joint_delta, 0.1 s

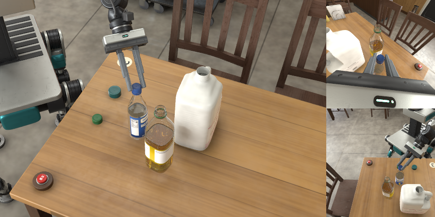R joints -84 65 -54 97 5 7 -116, 587 368 240, 78 -5 -62, -6 -100 0, 31. Torso joints 276. Camera 1453 68 1205, -59 27 -76, 39 92 2

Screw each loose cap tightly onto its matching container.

R489559460406541663579469
